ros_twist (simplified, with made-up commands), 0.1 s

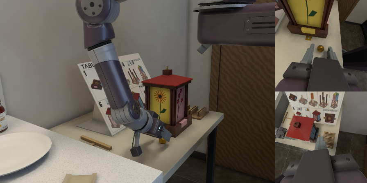R 345 -128 295, 53 39 -75, 59 -80 0, 0. L 278 172 37, 19 -76 -62, -97 -24 0, 46. Base. Camera -243 681 387, 75 -60 -26, -63 -78 -3

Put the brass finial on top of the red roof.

right_twist: {linear: {x: 0.000, y: 0.000, z: 0.000}, angular: {x: 0.00, y: 0.00, z: 0.00}}
right_gripper: {position: 0.000}
left_twist: {linear: {x: 0.011, y: -0.027, z: -0.030}, angular: {x: 0.00, y: 0.00, z: 0.00}}
left_gripper: {position: 0.046}
cmd_vel: {linear: {x: 0.000, y: 0.000}, angular: {z: 0.00}}
